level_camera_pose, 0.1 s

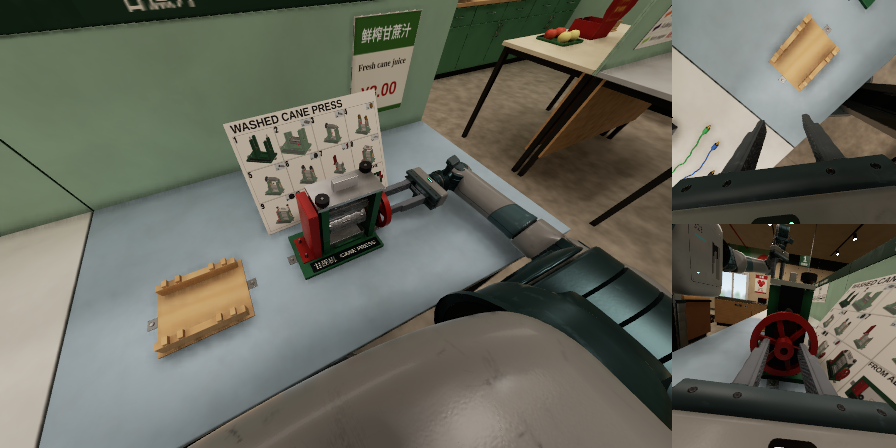R 130 453 418, -90 0 -43, -43 0 90, 49. L -430 250 61, 0 100 0, 97 0 -23, 63. Base. Head -26 52. Camera 1378, 0 79 61, 100 0 0
R533613355410500457457500590049 L393563265500600500597500477063 B500500500 E500500

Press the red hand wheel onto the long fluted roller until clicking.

R540612358410500457457500590062
